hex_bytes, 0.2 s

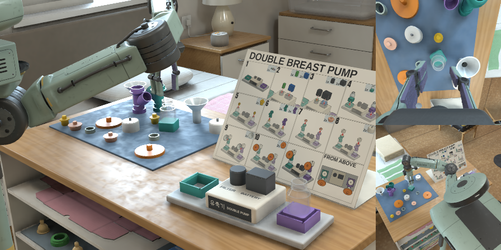R -89 495 1627, 0 100 0, 78 0 63, 52. Base. Camera 634, -2 35 93, 100 5 0

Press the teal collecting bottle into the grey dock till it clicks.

7FA8038BD80080080090B800800800
